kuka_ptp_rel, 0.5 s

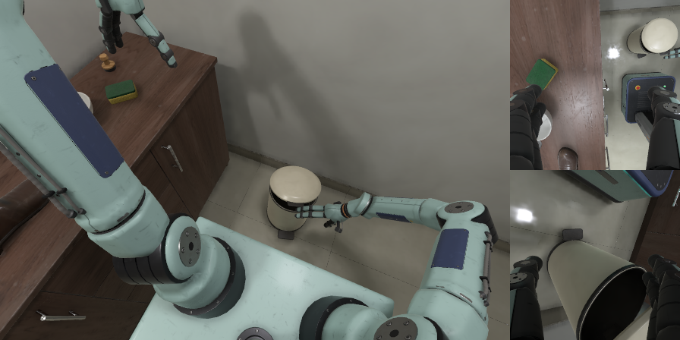R joints 29 96 16 76 -29 26 -116, 498 -72 359, -12 54 -83, -20 81 56, 152, tips 0 -92 177, 15 90 178, -15 88 179. L joints 21 9 -6 84 -45 93 38, 474 548 1064, 0 0 -100, 0 -100 0, 152, tips 0 92 177, 15 -91 178, -15 -91 178. Torso joints 419. Camera 32 26 1488, 46 20 -87, 40 -92 0

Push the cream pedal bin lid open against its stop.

R: PTP_REL {A1 -7.90, A2 -14.13, A3 -1.18, A4 12.89, A5 6.39, A6 -7.05, A7 15.82}
R: SET_middle({middle_x 0.0, middle_y 2.6, middle_z -1.4})
L: PTP_REL {A1 -0.03, A2 0.08, A3 0.01, A4 -0.19, A5 -0.06, A6 0.17, A7 -0.07}
